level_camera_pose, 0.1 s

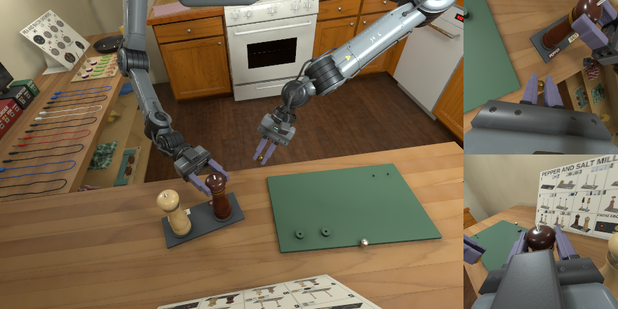R -100 530 414, 69 9 -72, -72 0 -69, 55. L 26 556 520, -51 81 -30, -83 -35 44, 17. Base. Camera 686, -8 71 70, 99 11 0
R475632354569509428428500431055 L507639380449581470417465544017 B500500500

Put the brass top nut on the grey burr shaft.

R475632354569509428428500431045 L502633376438566458425465556000
